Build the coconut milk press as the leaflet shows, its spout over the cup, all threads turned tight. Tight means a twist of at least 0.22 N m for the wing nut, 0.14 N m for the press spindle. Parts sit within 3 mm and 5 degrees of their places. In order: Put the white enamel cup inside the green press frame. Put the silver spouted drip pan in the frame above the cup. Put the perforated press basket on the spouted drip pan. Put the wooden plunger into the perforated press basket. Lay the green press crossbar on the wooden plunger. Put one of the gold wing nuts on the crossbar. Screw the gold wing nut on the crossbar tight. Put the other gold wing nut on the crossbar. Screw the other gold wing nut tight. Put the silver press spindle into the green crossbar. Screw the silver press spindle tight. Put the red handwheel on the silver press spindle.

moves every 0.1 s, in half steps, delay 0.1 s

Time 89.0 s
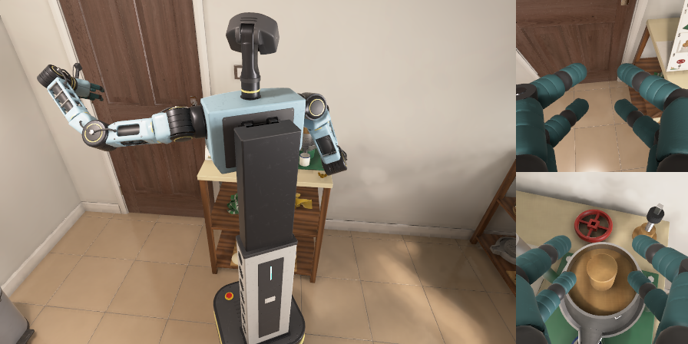C534 R564667621489558581599499514051t519466631i519533631m481533631r481467631e575664505 L322608558519556581597499478025t519520631i519479631m481479631r481520631e364614471

R474474435488482489500t500498500i500503500m500503501r500497501
R452502437480472483500e526484482
R430532439474460476500m500503500e529482493
R412556443469452472500r500499500e532480509
R400572444464446469500e535478527
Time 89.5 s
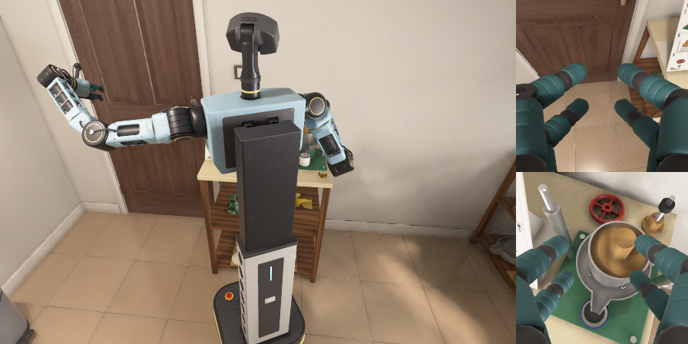C534 R555666608483568571594491531055t519465631i519536631m481535631r481464632e580660502 L322608558519556581597500478025t519520631i519479631m481479631r481520631e364614471

R394580444464444469500e532480545
R392582444461442468500e524484562
R394584444461442468500e514490575
R394582444461442468500e496496585
R394584444461444468500e476504588
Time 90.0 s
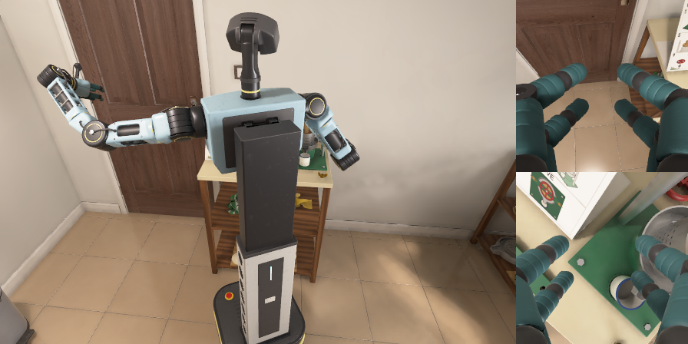C534 R532683597479588543571484568055t519465631i519536631m481536631r481464631e584658513 L322608558519556581597500478025t519520631i519479631m481479631r481520631e364614471

R393582442463442467500e456510592
R391582443463442467500e449504603
R396578445464444469500e446496606
R406570451467450472500e443490602
R426558461474460476500e446486585
